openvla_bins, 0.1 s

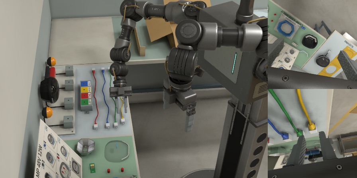R -59 109 2039, 7 99 -11, 99 -6 10, 28. L 136 86 1280, -1 78 62, 48 54 -68, 110. Base. Camera 1397, 1 -79 -62

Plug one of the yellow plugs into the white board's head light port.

129 133 128 128 128 128 65 128 128 128 128 128 128 255 128 128 128
